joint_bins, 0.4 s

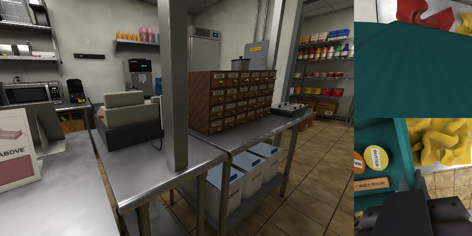R joints 22 -5 79 86 28 10 -49, 361 -291 121, 20 1 -98, 0 -100 -1, 13. L joints -40 39 21 77 -1 43 40, 422 -106 190, 1 1 -100, 0 -100 -1, 52. Torso joints 812. Base. Camera 1579 1060 382, -79 54 -28, 57 82 -3

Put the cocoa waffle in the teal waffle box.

128 128 128 128 128 128 128 19 129 153 137 118 132 103 124 141 128 128 128 128
